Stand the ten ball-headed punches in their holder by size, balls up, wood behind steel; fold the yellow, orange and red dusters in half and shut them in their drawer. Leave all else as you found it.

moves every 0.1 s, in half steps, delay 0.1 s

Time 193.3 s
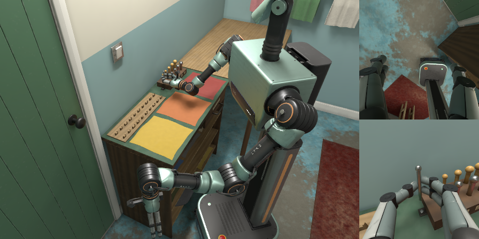C541 R479732624429506570570505571002t500491645i512510646m488510646e574670596 L479733381500600500475500597126t500575645i512426647m488426647e551701399

R530516535508522497500
R517516517504512499500
R509516506
R503510500
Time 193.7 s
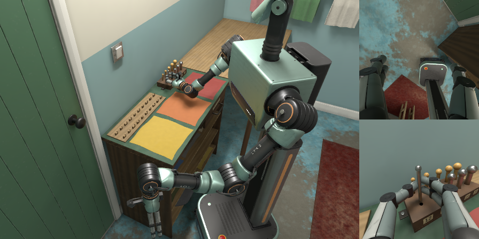C541 R485735631440503580580500560002t500491645i512510646m488510646e576677592 L479733381500600500475500597126t500575645i512426647m488426647e551701399

hold
hold
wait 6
R501500499
R503502500
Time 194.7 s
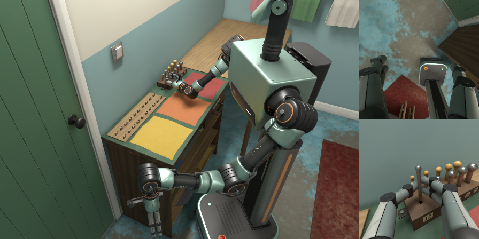C541 R485736631440503580580500560002t500491645i512510646m488510646e577679591 L479733381500600500475500597126t500575645i512426647m488426647e551701399

R504506499
R504508499
R504510499
R501508499t500512495i500488495
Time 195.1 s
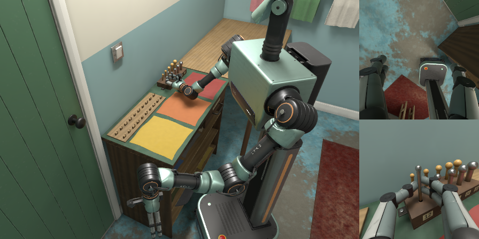C541 R485738631440503580580500560002t500491645i512510646m488510646e577680590 L479733381500600500475500597126t500575645i512426647m488426647e551701399

R501508499
R503508500
R503506500
R501504499
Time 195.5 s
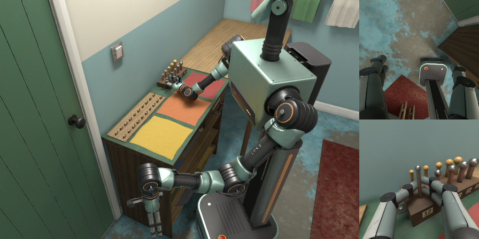C541 R485740631440503580580500560002t500491645i512509646m488510646e577683588 L479733381500600500475500597126t500575645i512426647m488426647e551701399

hold
hold
hold
Rt500506497i500494497m500495498
Rt500501500i500499500m500499500
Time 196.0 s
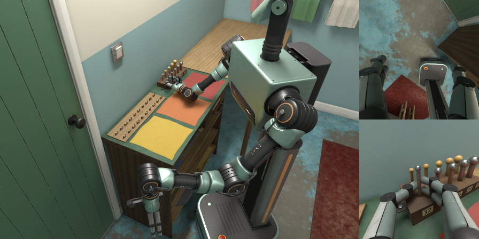C541 R485741631440503580580500560002t500491645i512509646m488510646e577684587 L479733381500600500475500597126t500575645i512426647m488426647e551701399

Rt500499500i500501500m500501500
Rt500498500i500503500m500503500
Rt500497500i500504500m500504500
Rt500491500i500508500m500508500
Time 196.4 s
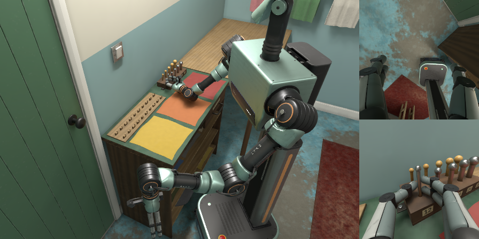C541 R485741631440503580580500560007t500488646i512512647m488512646e577684587 L479733381500600500475500597126t500575645i512426647m488426647e551701399

Rt500492500m500506500
hold
hold
hold
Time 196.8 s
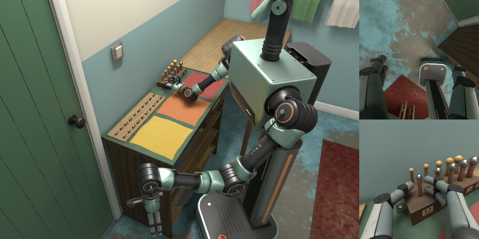C541 R485741631440503580580500560022t500480646i512519647m488519646e577684587 L479733381500600500475500597126t500575645i512426647m488426647e551701399

R504496496
R508496491
R513496487
R515494482
R520492477
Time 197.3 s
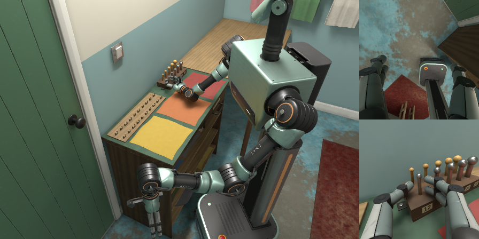C541 R486741629440503580580500560022t500480646i512519647m488519646e578684587 L479733381500600500475500597126t500575645i512426647m488426647e551701399

R521492476
R518494479
R514496483
R508496489
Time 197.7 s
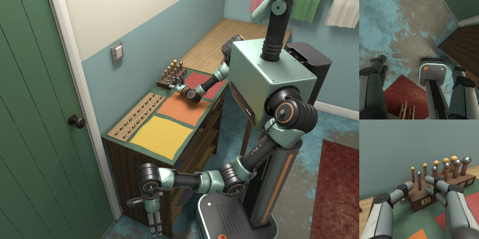C541 R490740625440503580580500560022t500480646i512519647m488519646e581683587 L479733381500600500475500597126t500575645i512426647m488426647e551701399

hold
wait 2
R503494500 L501494499
R503484500e500486500 L501484499e500486500
R501468499e501472499 L501470499e500470500
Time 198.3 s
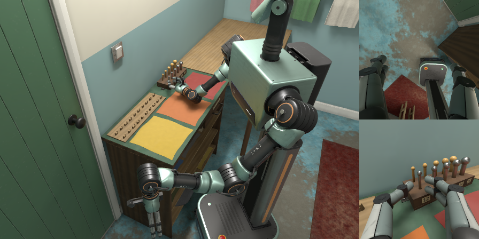C541 R490740624440503580580500560022t500480646i512519647m488519646e582683587 L479733381500600500475500597126t500575645i512426647m488426647e551701399

R501454499e500458500 L503456500e500458500
R504444499e499448507 L504446499e497454500
R504442499e499446507 L504444499e497452500
R501448499e500452503 L501450499e499454499
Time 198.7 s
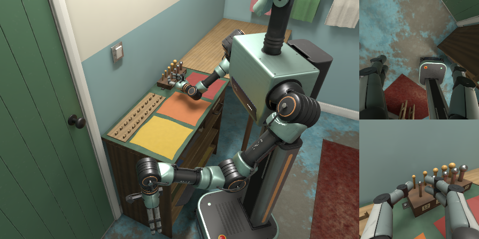C541 R490732624440503580580500560022t500480646i512519647m488519646e582674588 L479725381500600500475500597126t500575645i512426647m488426647e551694399

R501454499e499458499 L501456499e499456499
R501454499e499460499 L501456499e499456499
R501454499e500458500 L504454499e500456500
R501454499e500458497 L504454499e500456500
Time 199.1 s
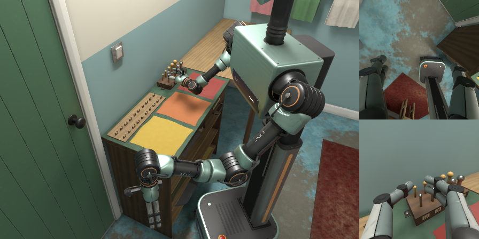C541 R490722624440503580580500560022t500480646i512519647m488519646e582664588 L479715381500600500475500597126t500575645i512426647m488426647e551685399

R503452500e500456500 L501454499e500454500
R504454499e501456499 L501454499e499454499
R503462497e501466493 L501462499e501458501
R501476499e503480489 L503476500e504466501
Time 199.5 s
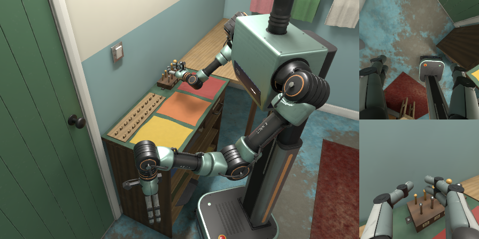C541 R490713624440503580580500560022t500480646i512519647m488519646e582655588 L479706381500600500475500597126t500575645i512426647m488426647e551675399

hold
hold
hold
hold
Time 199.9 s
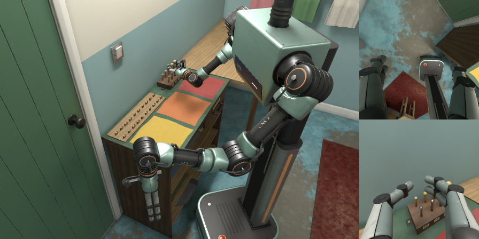C541 R490710624440503580580500560022t500480646i512519647m488519646e582653586 L479703381500600500475500597126t500575645i512426647m488426647e551671399

hold
L503498497 B500500498
B501501490
B503503478
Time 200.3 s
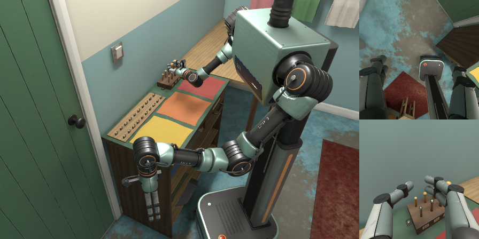C541 R490710624440503580580500560022t500480646i512519647m488519646e582653587 L478703381500600500475500597126t500575645i512426647m488426647e551671399

B505505465
R503496497 B507506452
B509507442
B510509432
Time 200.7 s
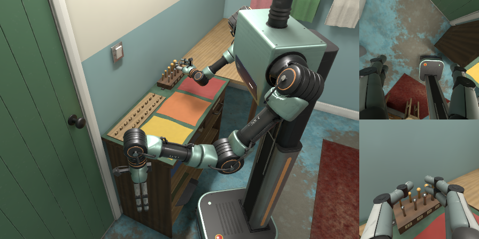C541 R506710632449503586586500551022t500480646i512519647m488519646e591653585 L468703392500600500486500599126t500575645i512426647m488426647e544671402

B511510425
B511509422
B512509420
B512510417
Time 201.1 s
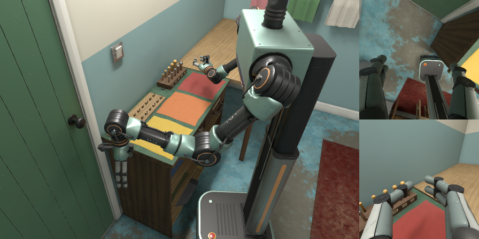C541 R538710643468503595595500532022t500480646i512519647m488519646e611653580 L450703416500600500507500600126t500575645i512426647m488426647e527671409

B511510418
B511509422
B510508430
B509508437
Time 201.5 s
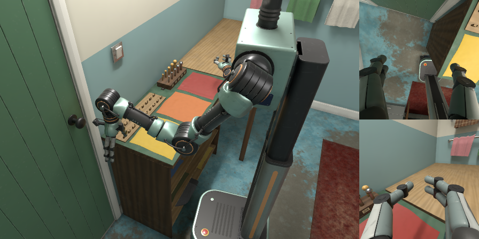C541 R575710647490503599600500510022t500480646i512519647m488519646e631653569 L438703446500600500530500596126t500575645i512426647m488426647e511671422

B507507448
B506505459
B504504470
B502502484
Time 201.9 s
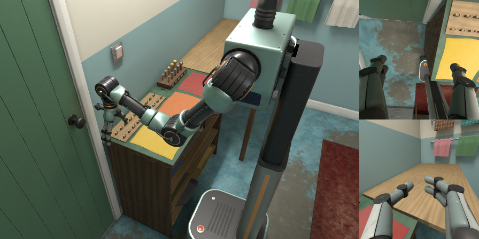C541 R597710645505503600600500495022t500480646i512519647m488519646e644653559 L433703465500600500543500590126t500575645i512426647m488426647e501671432

hold
hold
hold
hold
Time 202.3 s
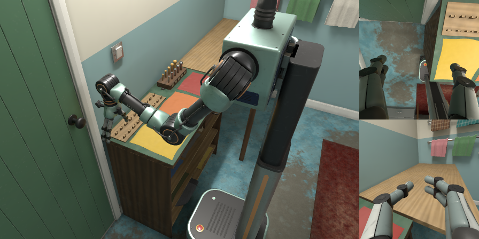C541 R600710645506503600600500494022t500480646i512519647m488519646e646653557 L433703468500600500544500590126t500575645i512426647m488426647e500671435

hold
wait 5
R493500493500494497500t500493500i500507500m500508501 L503502500500502500500t500492500i500508500m500508500
R482502487499490496500t500490500i500510500m500510501 L503504503500506500500t500488500i500512500m500512500
R470506479499484493500m500509500 L504508504501510501500t500489500i500511500m500511500
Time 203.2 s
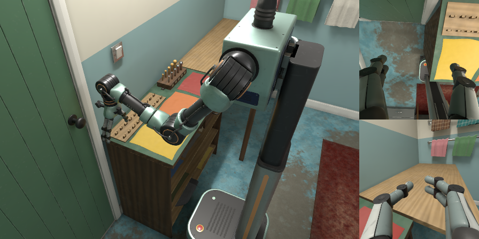C541 R600710644505503600600500495025t500478646i512520647m488520646e646653556 L433703468500600500545500589126t500573646i512428647m488428647e500671435

R460510475497476492500 L506510506501514501500t500491500i500511500m500511500
R449512466497470489500 L506516508503518500500t500493500i500511500m500511500
R439514462497464486500 L506518511503520500500t500494500i500511500m500511500
R433516459497462483500 L507518513503522500500t500494500i500511500m500511500
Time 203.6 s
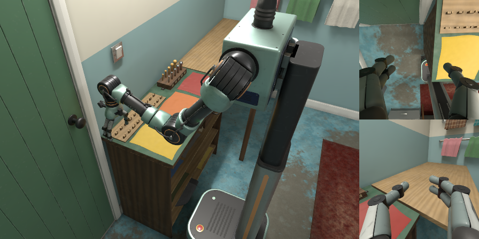C541 R591712640490505599599494510042t500470646i512529647m488529646e646654553 L434706470500600501553500585099t500559646i512444647m488444647e501672435

R433516459497462483500 L507518513501522501500t500494500i500511500m500511500
R432516458497462483500 L507520513501522501500t500493500i500511500m500511500
R433516457496462484500 L507520513503522500500t500492500i500511500m500511500
R432516458496462484500 L507518513504522501500t500491500i500512500m500512500
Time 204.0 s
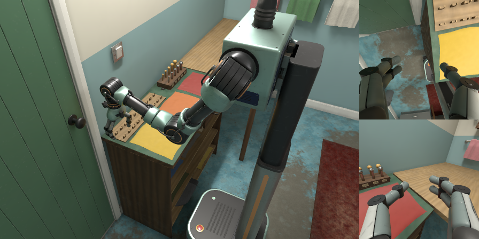C541 R576716632465510593592483536042t500470646i512529647m488529646e647655550 L435710473500600502566499575078t500552646i512457647m488457647e504673437

R432516458498462484500 L507518513504522501500t500491500i500511500m500511500
R432516458498462484500 L510520513501522501500t500491500i500505500m500505500
R433516457497462483500 L509518514501522501500t500490500i500504500m500504500
R432514455498460482500 L507518513501522501500i500501500m500501500
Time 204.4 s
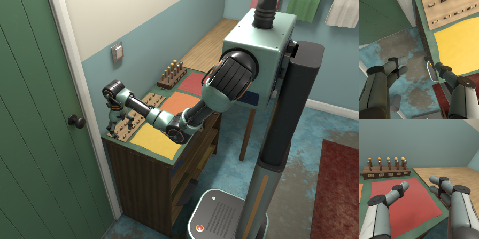C541 R561721624444517581577474559042t500470646i512529647m488529646e646657549 L436714476500600504577498564055t500541646i512469647m488469647e506673438

R432514455498462482500 L506518511503522500500t500492498i500508498m500508498
R432514455498462482500 L507520513503522500500t500497500i500501500m500501500
R432514455498462482500 L506518514504520501500t500492498i500505499m500505499
R432514455497462480500 L507518513503522503500t500498500i500497500m500497500
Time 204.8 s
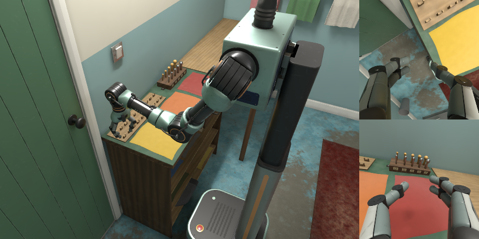C541 R547724615428526564555466577042t500470646i512529647m488529646e644658549 L438718479500600505586497551041t500532645i512474646m488474646e507673439

R432512455497464480500 L507520513501522501500i500498500m500498500
R432510452498464479500 L507520513501522501500
R435510452498464479500 L507518513503520500500
R445506459500470483500 L507514510503518500500
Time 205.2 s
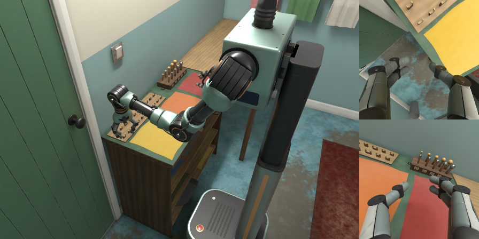C541 R532728605418538543529462588042t500470646i512529647m488529646e640662551 L439723483500600507593498537041t500529645i512472646m488472646e508674441

R459504468500478486500 L504510507503514500500
R466502472500482486500 L506510506501512501500
R464502471500482486500 L506510506501512501500
R453504462501478482500 L506514508501516501500
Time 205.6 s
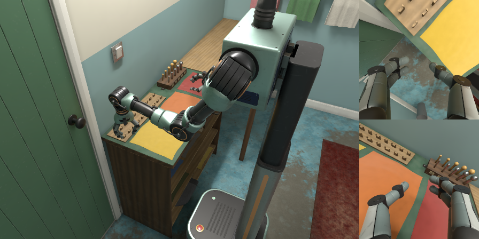C541 R522730598417547528508460591042t500470646i512529647m488529646e635665551 L440726485501600508596497527041t500530645i512472646m488472646e509674442

R442506454500472477500 L506516511503520500500
R435506449501468473500 L507518513503522500500
R435506447501468470500 L507518513503522500500
R437504444501470470500 L506520514501522501500
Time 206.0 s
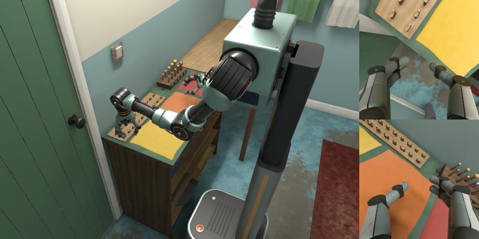C541 R511732590421560514486460590042t500470646i512529647m488529646e626671549 L441729487502600509599497514041t500530645i512472646m488472646e509673443

R440504444501472470500 L507518513501520501500
R442506442501470470500 L507518513503522500500
R442508442503470469500 L507518513504522501500
R443510444503472469500 L506518514504522501500
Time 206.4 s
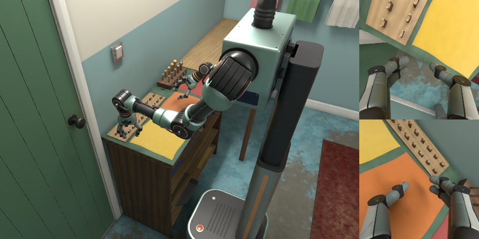C541 R498734579433575499459465584042t500470646i512529647m488529646e608679544 L442733490503599510600497499041t500530645i512472646m488472646e509673444

R446512444503474469500 L509520514501522501500
R450514442503474469500 L507518513501522501500
R450516442504474467500 L507518513501522501500
R452516444505474469500 L507518513503522500500
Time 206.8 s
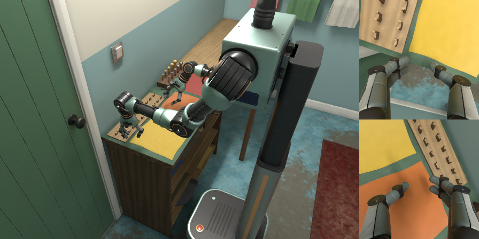C541 R487737567452587489437475573042t500470646i512529647m488529646e586683537 L444738494504599511598498483041t500530645i512472646m488472646e509672446

R452518441505472469500 L509518514503522500500
R454520441507472470500 L509518514503522500500
R457518444508474472500 L506516514503520503500
R463514449508478474500 L507514513503518503500
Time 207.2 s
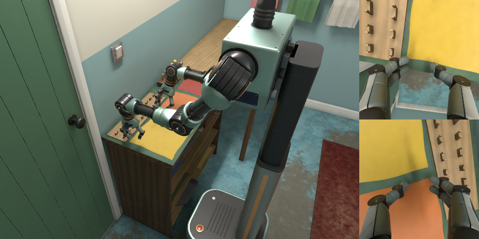C541 R477742556475596486420488559042t500470646i512529647m488529646e564679530 L445742497506599512595499468041t500530645i512472646m488472646e508671447

R471510458507480479500 L507512510501516501500
R480508469506486486500 L506508506500512500500
R489504477504490490500 L504506504500508500500
hold
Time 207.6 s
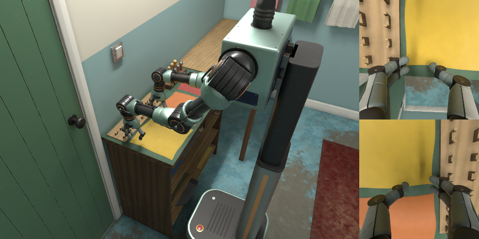C541 R471745547492599488411499546042t500470646i512529647m488529646e549672527 L446745499506599512590500457041t500530645i512472646m488472646e507670448

R501498496501498499500
R503498500
hold
hold
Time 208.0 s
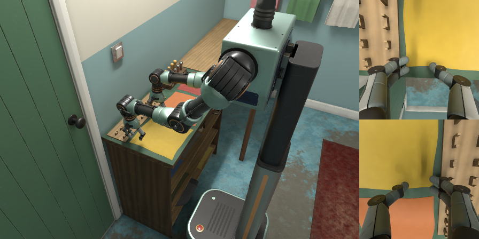C541 R470745546495599489410500544042t500470646i512529647m488529646e547671526 L446746499506599512590500456041t500530645i512472646m488472646e507669449

hold
R501498501 L503496497
hold
hold
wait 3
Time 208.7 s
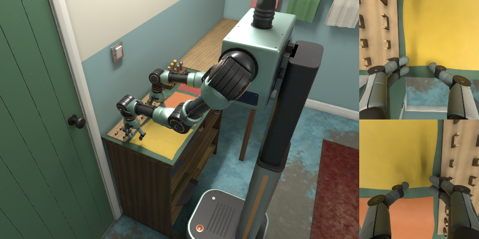C541 R470745546495599489410500544042t500470646i512529647m488529646e547670526 L446745499506599512590500456041t500530645i512472646m488472646e507670448

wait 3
R503502500 L503500500
R504506499503500500500 L503506500499500501500
R501512499504500499500 L503512500497500503500
R503514497506500497500 L501514499494500503500
R501516499506500497500 L501516499493500504500
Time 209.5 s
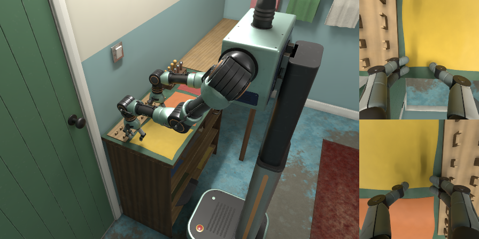C541 R470747546495599490410500544042t500470646i512529647m488529646e547670526 L446747499506599511590500456041t500530645i512472646m488472646e507669449

R501516499506500497500 L503516500493500504500
R501516499506500497500 L504518499493500504500
R501514499507500499500 L503516500494500503500
R503512497 L503512500494500503500
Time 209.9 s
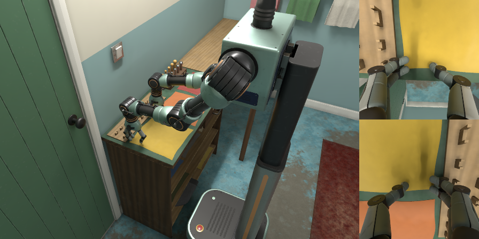C541 R470751546498600494410500544042t500470646i512529647m488529646e545669526 L446751499503600506590500456041t500530645i512472646m488472646e506668451

R501508499503500500500 L501508499
R503506500501500499500
L503504497m500498501
Rm500500501
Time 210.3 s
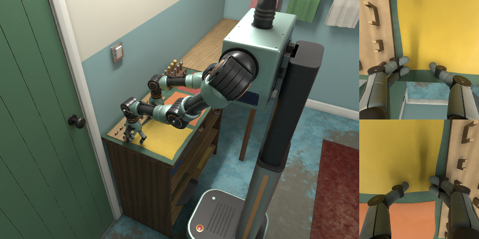C541 R470752546498600497410499544042t500470646i512528647m488529646e543668526 L446752499501600504590500456041t500530645i512472646m488472646e505666452

Lm500498501
R504504499i500501500 Lt500500501
Rm500501501 Lm500497501
Ri500502500
hold
Lt500501500m500497501
Rt500503500i500498501m500499501 Lt500498500i500502500m500500501
Rt500509498i500495499m500495499 Lt500492498i500505499m500504499
Rt500518494i500487497m500487497 Lt500484496i500511498m500510498
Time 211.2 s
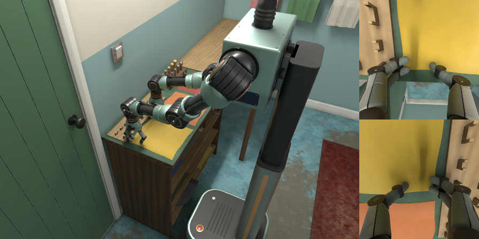C541 R470752546498600498410499544041t500470646i512529646m488528646e543668526 L446752499502600504590500456041t500530646i512472646m488472646e504666452

Rt500522492i500482495m500483495 Lt500478493i500515496m500515496
Rt500513496i500488497m500486497 Lt500486495i500511497m500514497
Rt500502501i500496500m500494500 Lt500496500i500504500m500508500
Rt500496504i500501502m500498502 Lt500503503m500503501
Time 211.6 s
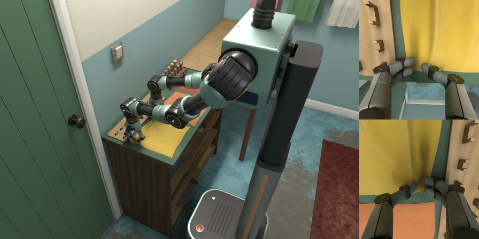C541 R470753546498600497410500544007t500490639i512514643m488516643e543668526 L446753500501600504590500456010t500511640i512486643m488482644e505666452

Rt500495503i500502502m500500502 Lt500505503i500498502m500500501
Rt500497502 Lt500503502m500500501
Rt500496501i500503501m500501501 Lt500504502i500497501m500499501
Rt500493502i500506502m500505502 Lt500507502i500495501m500496501
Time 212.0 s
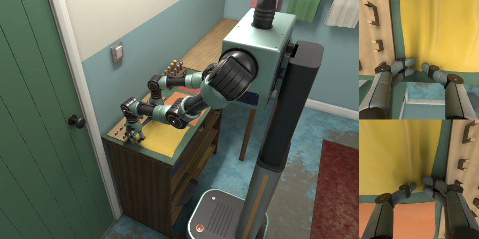C541 R470753546498600497410500544012t500486643i512515645m488516645e543668526 L446753499501600504590500456013t500514643i512485645m488483645e505666452

Rt500490502i500508502m500508502 Lt500510502i500492502m500493502
Rt500491502i500508501m500508502 Lt500510502
Rt500491502i500508501m500509502 Lt500510502i500494501m500492502
Rt500492502i500507501m500509502 Lt500509502i500494501m500492502
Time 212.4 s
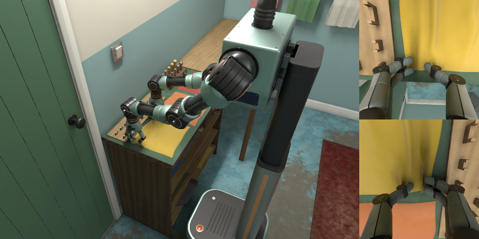C541 R470752546498600497410500544022t500480644i512519646m488518645e543668526 L446753499501600504590500456022t500520644i512480646m488481645e505666452

Ri500506501m500509502 Lt500508502m500492502
Rt500493501i500505501m500509502 Li500495501m500492502
Rt500498501i500500501m500503502 Lt500502502i500501501m500497502
Rt500507498i500495499m500497499 Lt500495499i500505499m500503500
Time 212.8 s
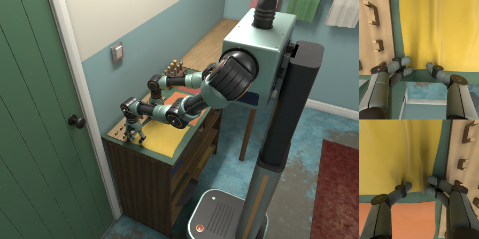C541 R470752546499600497410500544030t500476645i512524646m488522646e543668526 L446752499502600504590500456029t500523645i512476646m488479646e505666452

Rt500518494i500487496m500489497 Lt500483494i500513496m500511497
Rt500525489i500480493m500482494 Lt500476490i500518493m500517494
Rt500517493i500485495m500484495 Lt500486494i500512496m500513496
Rt500505499i500494499m500492498 Lt500497500i500504500m500506499
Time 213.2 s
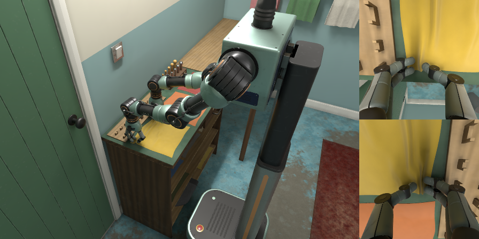C541 R470753546498600497410500544005t500492640i512513643m488514643e543668526 L446753499501600504590500456006t500510640i512487643m488486644e505666452

Rt500499503i500500502m500497501 Lt500505504i500498503m500500502
Rt500496503i500502502m500499501 Lt500506504i500497503m500498502
Rt500496503m500500502 Lt500505503m500498502
Rt500495502i500502501m500501501 Lt500504502i500497501m500497502
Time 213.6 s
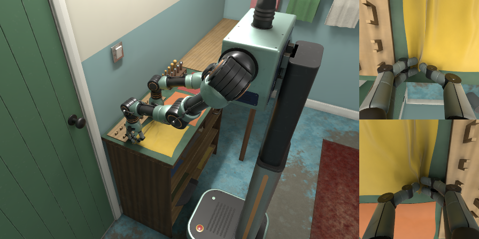C541 R470753546498600497410500544001t500493641i512511644m488511644e543668526 L446753499502600504590500456002t500509641i512490644m488490644e505667452

Rt500493503i500505502m500504502 Lt500506502i500495501m500494502
Rt500491503i500506502m500507502 Lt500507502i500493502m500492502
Ri500506502m500507502 Lt500507502m500491503
Rt500494502i500506502m500508503 Lt500506502i500494502m500491503
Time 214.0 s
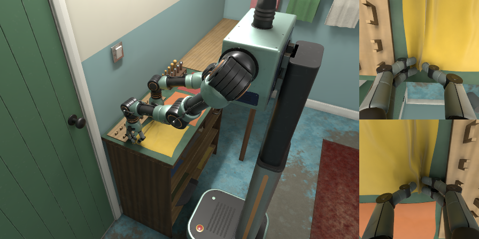C541 R470753546499600497410500544010t500486644i512514645m488512645e543668526 L446753499502600504590500456010t500515644i512486645m488489644e505667452

Rt500497501i500504501m500505502 Lt500502501i500498501m500496502
Rt500503499i500499500m500501501 Lt500497499i500502499m500500501
Rt500508498i500495499m500497500 Lt500490497i500507498m500505499
Rt500512496i500492498m500493498 Lt500485494i500511496m500509497
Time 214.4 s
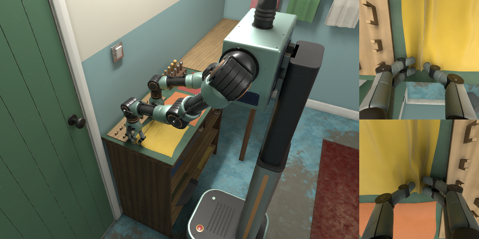C541 R470753546499600497410500544012t500485644i512515645m488513645e543668526 L446753499502600504590500456013t500516644i512485645m488487645e505666452

Rt500509497 Li500509497
Ri500494499m500495499 Li500506499m500508498
Rt500506498i500494499m500494499 Lt500494498i500506499m500508498
Rt500505498i500495499m500495499 Lm500507498
